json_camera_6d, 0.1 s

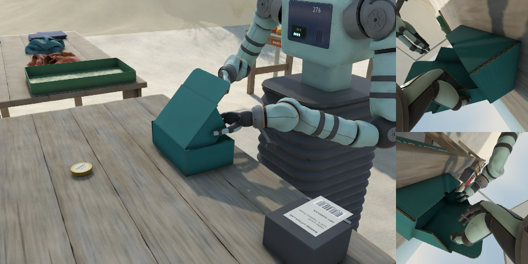R 22 -122 1123, -87 34 -35, 46 36 -81, 28, tips 13 19 105, 18 60 105, 3 60 105. L 37 -2 961, -82 42 -39, 56 42 -72, 0, tips 14 -30 104, 17 -39 104, 4 -43 102. Base. Camera 505, 1 -91 -41
{"right": {"position": [0.022, -0.122, 1.123], "rotation": [0.152, 0.871, 0.467, 0.461, 0.356, -0.813], "gripper": 0.028, "thumb": [0.013, 0.019, 0.105], "index": [0.018, 0.060, 0.105], "middle": [0.003, 0.060, 0.105]}, "left": {"position": [0.037, -0.002, 0.961], "rotation": [0.139, 0.804, 0.578, 0.559, 0.418, -0.716], "gripper": 0.000, "thumb": [0.014, -0.030, 0.104], "index": [0.017, -0.039, 0.104], "middle": [0.004, -0.043, 0.102]}, "base": [0.000, 0.000, 0.000]}

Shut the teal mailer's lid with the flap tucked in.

{"right": {"position": [0.037, -0.160, 1.099], "rotation": [0.031, 0.851, 0.523, 0.576, 0.413, -0.706], "gripper": 0.036, "thumb": [0.013, 0.013, 0.105], "index": [0.018, 0.066, 0.105], "middle": [0.003, 0.066, 0.105]}, "left": {"position": [0.036, 0.001, 0.961], "rotation": [0.149, 0.804, 0.576, 0.559, 0.412, -0.720], "gripper": 0.000, "thumb": [0.017, -0.049, 0.096], "index": [0.015, -0.020, 0.093], "middle": [0.004, -0.044, 0.102]}, "base": [0.000, 0.000, 0.000]}
